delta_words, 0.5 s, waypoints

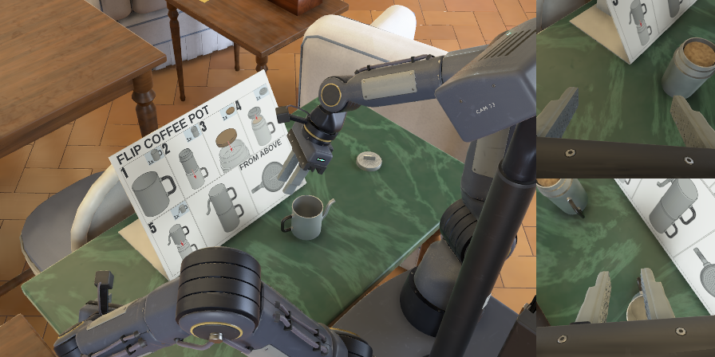R 43 931 911, -44 88 -17, -26 6 96, 30. L -237 983 650, 13 62 78, 99 0 -16, 94. Camera 1121, 0 71 70, 100 -1 0

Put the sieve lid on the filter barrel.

R right 132 down 44 away 154 tipaway 3 cw 12 tipright 17 L right 0
